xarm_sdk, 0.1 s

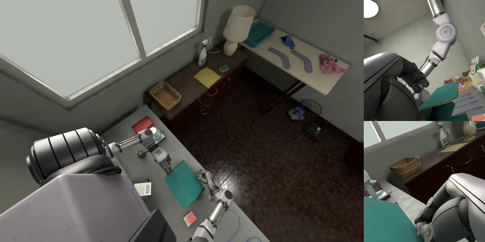R 276 -15 93, -46 71 -54, 81 58 7, 0, tips 15 42 122, 21 52 126, 5 48 124, -11 41 60, -27 39 55. L 140 128 214, -11 -78 -61, -21 62 -76, 60, tips 15 -9 124, 24 -84 125, 5 -84 125, -11 -40 66, -27 -37 59. Base. Camera 198 46 1011, 26 31 -91, 77 -64 0
right.set_servo_cartesian([276.5, -14.8, 92.7, 172.2, -57.1, 132.5])
right.set_gripper_position(0)
right.move_thumb(15.3, 42.5, 121.7)
right.move_index(20.8, 51.5, 125.9)
right.move_middle(5.0, 48.5, 124.1)
right.move_ring(-11.5, 40.9, 60.4)
right.move_little(-27.4, 38.7, 54.6)
left.set_servo_cartesian([140.0, 128.2, 213.7, -129.0, -13.4, -177.2])
left.set_gripper_position(530)
left.move_thumb(14.9, -8.8, 124.2)
left.move_index(23.8, -83.6, 125.0)
left.move_middle(5.0, -83.7, 125.4)
left.move_ring(-11.3, -40.1, 65.7)
left.move_little(-27.0, -37.5, 59.4)
base.move(0.0, 0.0, 0.0)

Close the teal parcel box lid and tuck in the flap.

right.set_servo_cartesian([276.1, -15.0, 92.4, 172.2, -57.0, 132.4])
right.move_thumb(14.6, 42.8, 121.5)
right.move_index(20.8, 52.6, 125.9)
right.move_middle(5.0, 49.5, 124.5)
right.move_ring(-11.5, 40.9, 60.3)
right.move_little(-27.4, 38.7, 55.2)
left.set_servo_cartesian([143.7, 126.3, 219.2, -130.9, -20.8, -170.4])
left.set_gripper_position(559)
left.move_thumb(15.0, -7.9, 124.1)
left.move_index(24.1, -85.5, 124.9)
left.move_middle(5.0, -85.4, 125.4)
left.move_ring(-11.5, -40.6, 65.5)
left.move_little(-27.3, -37.6, 59.1)
base.move(0.0, 0.2, 0.0)
